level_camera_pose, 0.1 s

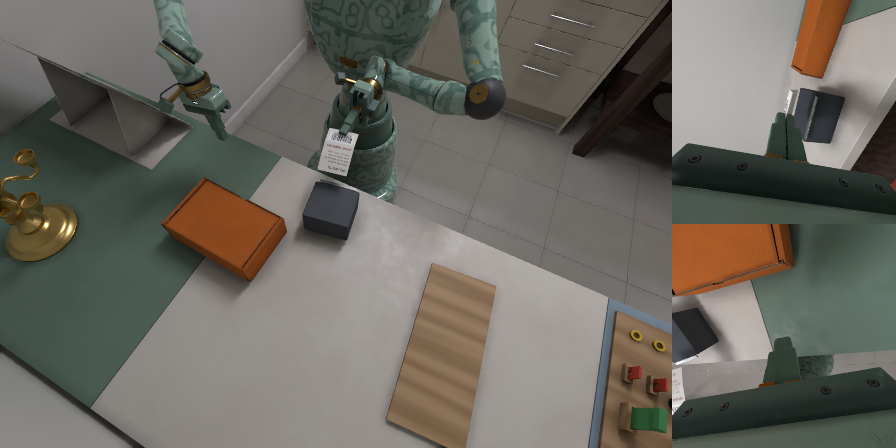R -284 658 612, 18 97 -18, -85 24 46, 0. L 28 644 611, -47 15 -87, 7 99 13, 0. Base. Camera 803, 1 88 47, 100 -1 0
R429665403518597482415524546000 L507661403453515413507599513000 B500500500

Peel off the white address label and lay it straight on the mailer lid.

B514500500
